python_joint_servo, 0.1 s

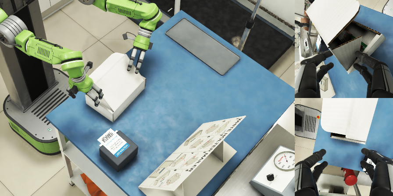R joints -4 -22 85 44 50 -124 34, 510 -135 167, 10 12 -99, 96 25 12, 90, tips 18 -53 147, 18 52 147, -18 53 147, -18 -53 147. L joints 15 -6 45 58 86 -114 -32, 542 129 122, 21 -71 -67, -42 56 -72, 54, tips 19 35 147, 18 -35 147, -18 -35 147, -18 34 146. Torso joints 823. Base. Camera 1182 -739 1581, -29 45 -84, 78 62 7
right.servo_j([-0.077, -0.391, 1.479, 0.762, 0.873, -2.164, 0.602])
right.gripper.move(0.090)
right.move_thumb(0.018, -0.053, 0.147)
right.move_index(0.018, 0.052, 0.147)
right.move_middle(-0.018, 0.053, 0.147)
right.move_ring(-0.018, -0.053, 0.147)
left.servo_j([0.263, -0.109, 0.782, 1.012, 1.496, -1.994, -0.566])
left.gripper.move(0.054)
left.move_thumb(0.019, 0.035, 0.147)
left.move_index(0.018, -0.035, 0.147)
left.move_middle(-0.018, -0.035, 0.147)
left.move_ring(-0.018, 0.034, 0.146)
torso.move(0.823)
base.move(0.000, 0.000, 0.000)

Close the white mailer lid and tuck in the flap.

right.servo_j([-0.156, -0.239, 1.501, 0.546, 0.901, -2.340, 0.954])
right.gripper.move(0.089)
right.move_index(0.018, 0.053, 0.147)
left.servo_j([0.262, -0.090, 0.732, 1.049, 1.496, -1.998, -0.560])
left.gripper.move(0.039)
left.move_index(0.018, -0.031, 0.146)
left.move_middle(-0.018, -0.035, 0.146)
left.move_ring(-0.018, 0.035, 0.146)
torso.move(0.825)
